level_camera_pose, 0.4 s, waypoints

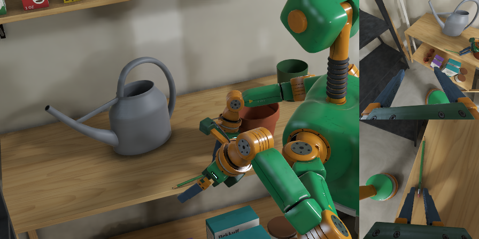R 22 1095 1466, -29 95 -11, -49 -5 87, 21. L -32 783 990, -51 73 45, 61 -7 79, 80. Camera 1110, -5 53 85, 100 9 0
R506774616471595489451495587021 L492696497449573545561493579080

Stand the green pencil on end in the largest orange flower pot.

R506774617471595489451495587000 L492696497449573545561494579080
